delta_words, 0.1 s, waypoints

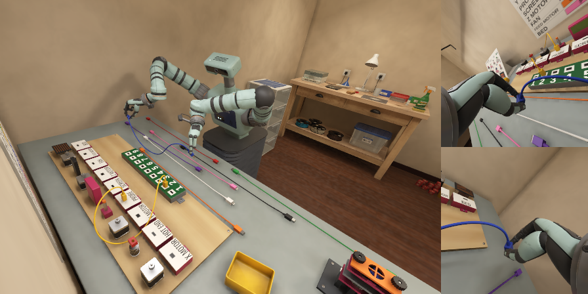R -430 451 982, -35 93 -7, -94 -35 1, 4, tips 12 27 104, 13 50 105, 6 38 53. L -70 451 698, -4 93 -36, -11 35 93, 5, tips 12 -26 105, 14 -49 105, 6 -38 53. Base. Camera 565, 6 51 86, 99 -12 0

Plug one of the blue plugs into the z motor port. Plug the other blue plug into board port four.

R right 22 up 14 near 32 tipnear 16 cw 11 tipright 1 close 4t502513496i502487496m500500500 L right 8 up 19 away 3 ccw 11 tipleft 16 close 5t502485495i502515494m500500500 B499499500
